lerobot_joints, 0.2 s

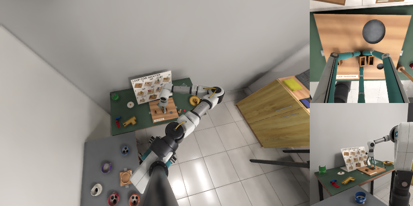R joints 80 102 -98 126 -101 74 0, 272 -424 32, -1 -2 -100, -91 -42 2, 30, tips 0 -10 199, 10 6 200, -36 21 200. Torso joints 343. Base. Head -48 64. Camera 51 -57 1047, 29 -32 -90, -74 -67 0
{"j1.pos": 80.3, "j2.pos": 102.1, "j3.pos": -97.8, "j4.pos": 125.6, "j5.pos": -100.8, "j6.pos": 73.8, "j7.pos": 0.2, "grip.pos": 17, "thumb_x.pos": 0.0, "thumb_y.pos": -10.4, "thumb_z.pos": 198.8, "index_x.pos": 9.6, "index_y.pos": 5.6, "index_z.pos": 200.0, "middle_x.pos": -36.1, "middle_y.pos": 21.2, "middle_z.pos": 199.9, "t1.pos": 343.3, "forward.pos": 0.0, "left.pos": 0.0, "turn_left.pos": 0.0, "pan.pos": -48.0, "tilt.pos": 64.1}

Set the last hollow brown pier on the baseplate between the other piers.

{"j1.pos": 80.3, "j2.pos": 101.9, "j3.pos": -97.5, "j4.pos": 125.6, "j5.pos": -100.8, "j6.pos": 74.5, "j7.pos": 0.4, "grip.pos": 8, "thumb_x.pos": 0.0, "thumb_y.pos": -10.1, "thumb_z.pos": 198.8, "index_x.pos": 8.0, "index_y.pos": 5.7, "index_z.pos": 199.5, "middle_x.pos": -30.8, "middle_y.pos": 17.1, "middle_z.pos": 198.8, "t1.pos": 343.2, "forward.pos": -0.1, "left.pos": 0.0, "turn_left.pos": 0.0, "pan.pos": -47.9, "tilt.pos": 64.0}
